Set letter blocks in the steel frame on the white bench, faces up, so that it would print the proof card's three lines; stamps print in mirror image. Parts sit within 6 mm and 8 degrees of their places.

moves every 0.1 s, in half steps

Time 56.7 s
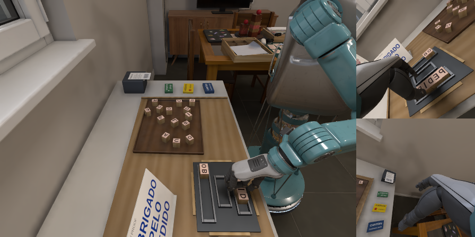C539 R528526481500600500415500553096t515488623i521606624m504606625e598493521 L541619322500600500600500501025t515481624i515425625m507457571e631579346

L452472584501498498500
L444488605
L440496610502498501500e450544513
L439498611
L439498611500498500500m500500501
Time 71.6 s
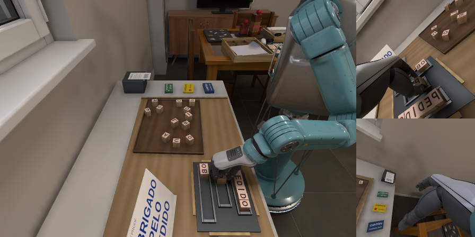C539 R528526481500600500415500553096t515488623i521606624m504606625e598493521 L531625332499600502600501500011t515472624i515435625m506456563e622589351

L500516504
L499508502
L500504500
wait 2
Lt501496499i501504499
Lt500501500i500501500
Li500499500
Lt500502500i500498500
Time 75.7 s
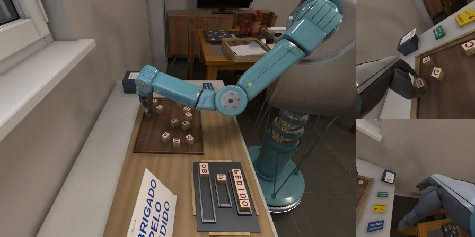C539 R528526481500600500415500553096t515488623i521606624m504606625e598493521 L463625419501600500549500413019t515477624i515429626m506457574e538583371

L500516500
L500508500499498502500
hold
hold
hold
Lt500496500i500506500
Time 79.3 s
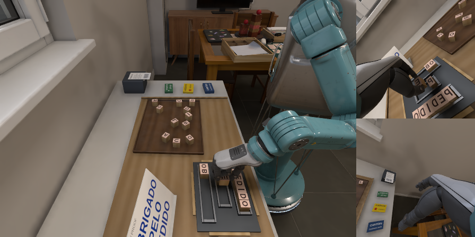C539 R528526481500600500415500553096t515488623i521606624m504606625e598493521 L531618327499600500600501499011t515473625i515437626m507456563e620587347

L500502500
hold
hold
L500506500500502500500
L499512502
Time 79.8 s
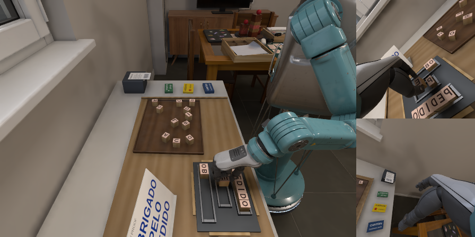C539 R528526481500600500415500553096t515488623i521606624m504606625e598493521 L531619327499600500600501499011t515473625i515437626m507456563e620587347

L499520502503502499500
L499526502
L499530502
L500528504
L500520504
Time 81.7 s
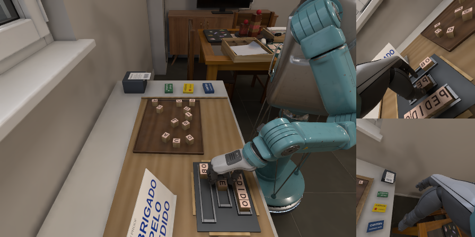C539 R528526481500600500415500553096t515488623i521606624m504606625e598493521 L529623329500600501600500502025t515482625i515426626m507458566e620589349

L465460568500476500500m500499506
L452476595500474500500t500499500m500499505e451542532
L443488611500472500500e435552545
L441496617500472500500e424550552
L441498617500472500500
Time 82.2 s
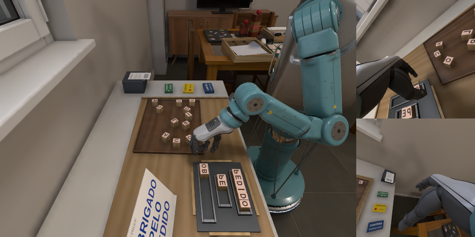C539 R528526481500600500415500553096t515488623i521606624m504606625e598493521 L517617354500600501597500525026t515482625i515425625m507457574e606599358

L441498617500472500500
L441500617499472502500
L441500617500472500500
L442502615500474500500e405510561
L443506611498474499500e411502557
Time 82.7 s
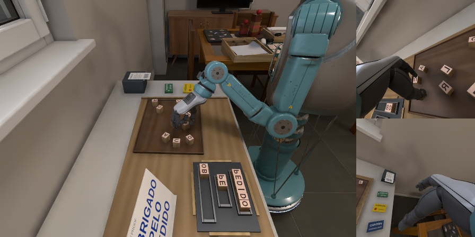C539 R528526481500600500415500553096t515488623i521606624m504606625e598493521 L502617385500600501587500549026t515482625i515425625m507457574e582607376

L453516591498474499500e435498562
L466524570500476500500
L483524538500484500500
L492518514502492501500
hold
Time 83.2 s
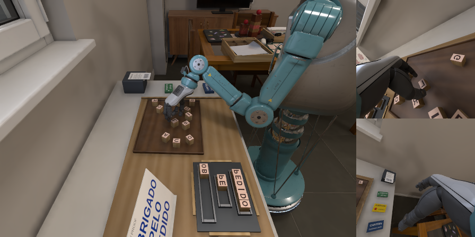C539 R528526481500600500415500553096t515488623i521606624m504606625e598493521 L494622400500600500577500564026t515482625i515425625m507457574e572606388

L500502500
hold
hold
L500510500t500497500i500502500
L500520500t500495500i500504500
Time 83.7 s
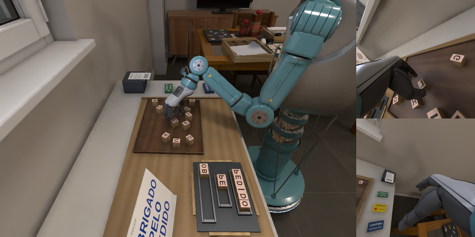C539 R528526481500600500415500553096t515488623i521606624m504606625e598493521 L494623400500600500577500564025t515481625i515425625m507457574e573607388

L502526501t500495500i500504500e509502488
L500524500t500495500i500504500e505500483
L501516498t500495500i500504500e501500481
Lt500495500i500504500e498498484
L500502500t500495500i500504500
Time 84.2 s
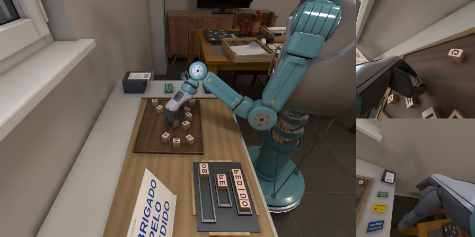C539 R528526481500600500415500553096t515488623i521606624m504606625e598493521 L494628400500600500577500564015t515474625i515431625m507457574e574607384

Lt500495500i500504500
Lt500495500i500504500
Lt500498499i500501500
L500494500t501495498i501505499m500500499
L501484498t501491497i502509497m500500497
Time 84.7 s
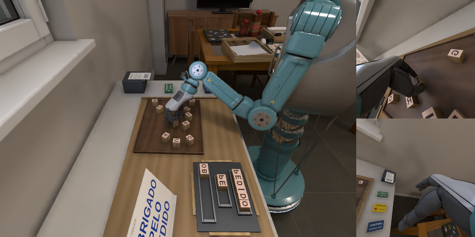C539 R528526481500600500415500553096t515488623i521606624m504606625e598493521 L494627400500600500577500564010t515471624i515433625m507457573e573607384

L502462494500504500500
L507444483500508500500i501509498m500500497
L521444457500516500500m500500497e505498470
L535456428500522500500m500500497
L546474404498526499500m500500497
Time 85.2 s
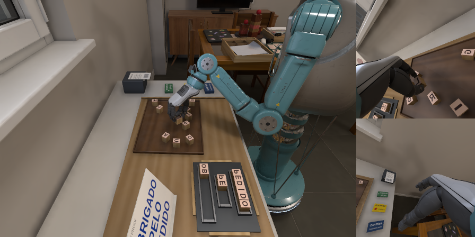C539 R528526481500600500415500553096t515488623i521606624m504606625e598493521 L499615389500600500585500553010t515470624i516434625m507457568e575606378

L551490391498526499500
L554498386500524500500m500500497e591476405
L554500386500524500500e597466411
L555500386500524500500
L556502385500524500500m500499498
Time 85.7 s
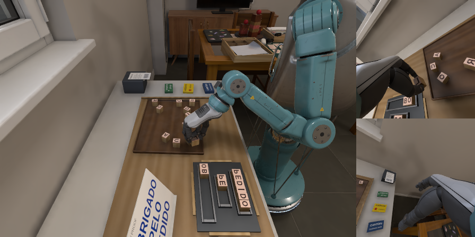C539 R528526481500600500415500553096t515488623i521606624m504606625e598493521 L514614359500600500595500532010t515470624i516434625m507457565e598599355

L556500385500524500500
L554500386500524500500
L554502386500526500500m500499498
L551504391498526499500
L544512410500524500500e536464480
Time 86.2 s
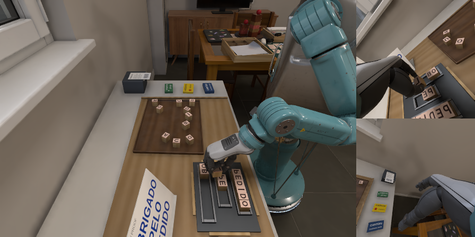C539 R528526481500600500415500553096t515488623i521606624m504606625e598493521 L527615329500600499600500509011t515470624i516434625m507455562e618586344

L533520433500522500500
L517520462500514500500
L506514485498508499500
L501508496
hold
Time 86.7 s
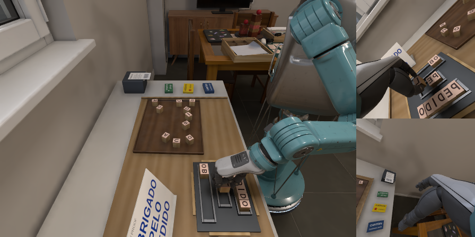C539 R528526481500600500415500553096t515488623i521606624m504606625e598493521 L531618321500600499600500500011t515470624i516434625m507455562e621583343

hold
hold
L503506503501502503500
L505512504503502503500
L503520503
L501528503
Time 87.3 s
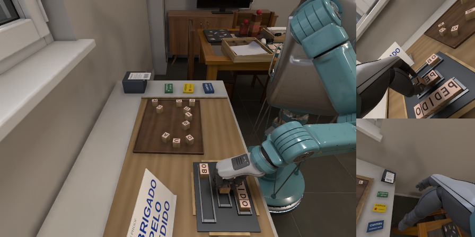C539 R528526481500600500415500553096t515488623i521606624m504606625e598493521 L531622322498600501600502499011t515470624i516434625m507455562e622584344

L501530503500502500500
L500528504
L500522504
L499514502
L500506500
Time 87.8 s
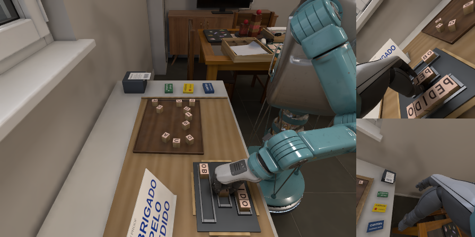C539 R528526481500600500415500553096t515488623i521606624m504606625e598493521 L531627323498600501600502498011t515470624i515434625m507455562e622586346

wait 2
Lt500496499i500504499
L499500502500498500500t499500500i500501500
Lt500501500i500499500
L500500500501500498500t500502500i500498500
L498500499t501502500i501498500
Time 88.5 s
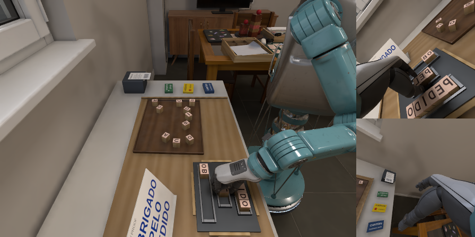C539 R528526481500600500415500553096t515488623i521606624m504606625e598493521 L532627323499600501600501499013t515472624i515432625m507455562e622586346

Lt500503500i500497500
L496494500t500508500i500493500m500501504
L495486502498500499500i500494500m500502507
L494468510498506499500i500496500m500501508
L490454524501514498500m499501507
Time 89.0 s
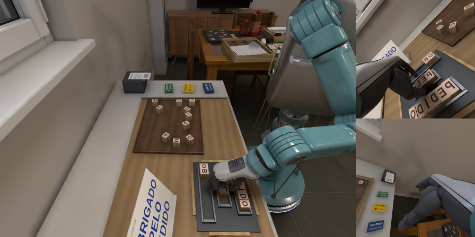C539 R528526481500600500415500553096t515488623i521606624m504606625e598493521 L530624324499600500600501497024t515480624i515425625m507457568e621585345

L477456553500528500500m499500505
L467468579500540500500m500500504
L457484597500550500500
L454494606500556500500
L454498611500558500500t500501500
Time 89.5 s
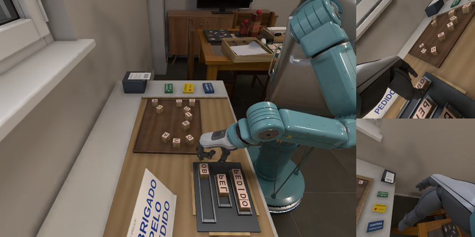C539 R528526481500600500415500553096t515488623i521606624m504606625e598493521 L522617345500600500592500460024t515481624i515425625m507457574e612582338

L454500611502558501500e423504483
L453504608502556501500
L456508601500552500500
L466516581500542500500
L475524557502530501500
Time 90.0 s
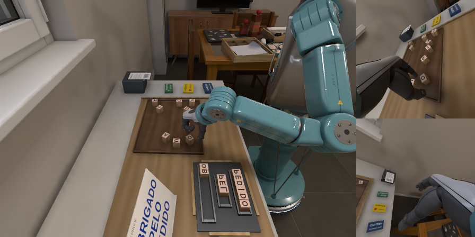C539 R528526481500600500415500553096t515488623i521606624m504606625e598493521 L510619372500600499563499422025t515481624i515425625m507457574e591582334

L488522532502516501500
L496514511
L499506502
hold
hold
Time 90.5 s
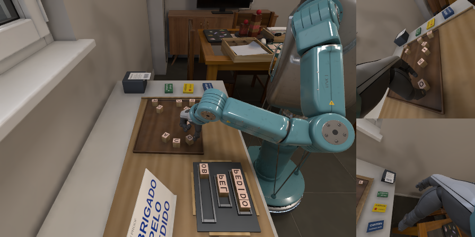C539 R528526481500600500415500553096t515488623i521606624m504606625e598493521 L509622376500600500557500418025t515481624i515425625m507457574e588583335

L501510498t501497500i500503500
L501520498t501495500i500505500
L500524500t500495500
L500522500t500496500i500505500
L500516500t500496500i500505500
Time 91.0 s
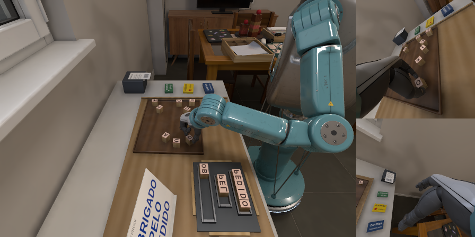C539 R528526481500600500415500553096t515488623i521606624m504606625e598493521 L509626376500600500557500418018t515477624i515430625m507457574e589584336

L500508500i500505500
Lt500496500i500505500
Lt500496500i500505500
Lt500499500i500503500
Lt500497499i500504499m500500499
L501494498t500493498i501508497m500500497
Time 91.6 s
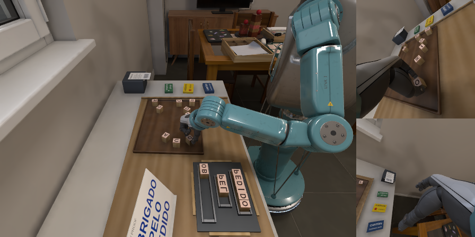C539 R528526481500600500415500553096t515488623i521606624m504606625e598493521 L509627376500600500557500418013t515474625i515435626m507457574e589584336

L501482498t500491498i501509497
L502460494501494498500t500490498i501509498m500500497
L505442487501484498500t501490498m500500497
L514444465500474500500m500500497
L524458439500464500500m500500497
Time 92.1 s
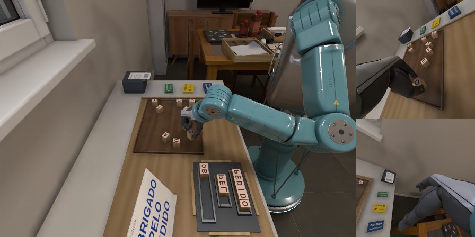C539 R528526481500600500415500553096t515488623i521606624m504606625e598493521 L510617372500600500566500425011t515473624i515436626m507456569e591582334

L531478416500460500500
L536492402500460500500m500500497
L541500396500460500500
L542500394498460499500m500500497
L540500393498460499500
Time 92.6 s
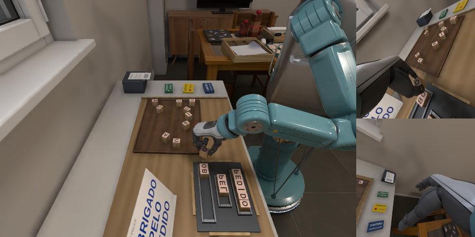C539 R528526481500600500415500553096t515488623i521606624m504606625e598493521 L519614349500600501587501450011t515473624i515436626m507456566e609581336

L539502395500462500500m500499497e542500514
L540502398500462500500
L538504403498460499500
L531512422498460499500
L522520444498464499500
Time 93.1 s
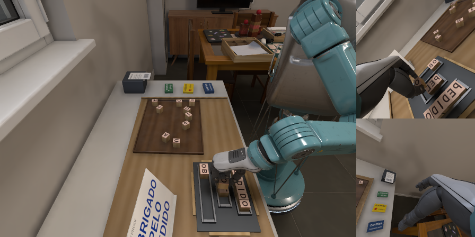C539 R528526481500600500415500553096t515488623i521606624m504606625e598493521 L530615321500600501599500488012t515473624i515436626m507455563e619581339

L510520469498476499500
L503514488500488500500
L501508498500496500500
hold
hold
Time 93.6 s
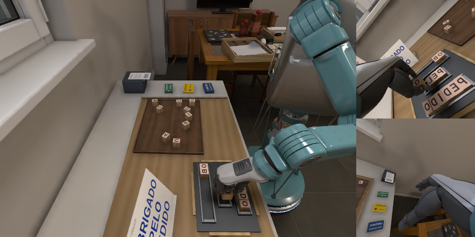C539 R528526481500600500415500553096t515488623i521606624m504606625e598493521 L531618317500600501600500500012t515473624i515436626m507455563e620582341

hold
L498506499
L497512501501502503500
L499520504
L498526506
